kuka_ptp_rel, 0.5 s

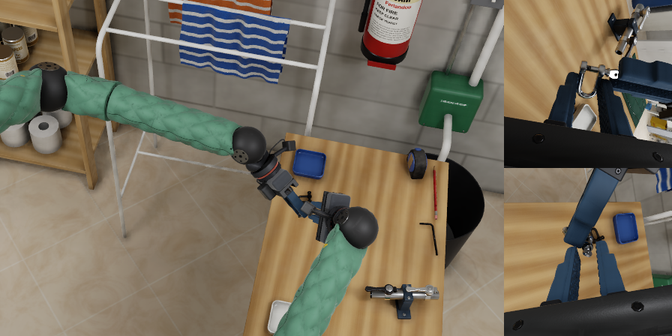R joints 43 23 -28 83 -105 84 -115, 917 -117 174, 12 70 -70, 52 55 65, 19. L joints 62 27 -73 87 76 -43 -127, 901 -88 151, 32 -70 -64, -12 -70 70, 23. Torso joints 778. Camera 183 -776 1619, 38 47 -80, 83 -56 6

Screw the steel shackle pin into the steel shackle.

R: PTP_REL {A1 1.39, A2 1.84, A3 -3.24, A4 -0.28, A5 2.71, A6 -2.14, A7 -45.69}
L: GRIP(0.0)
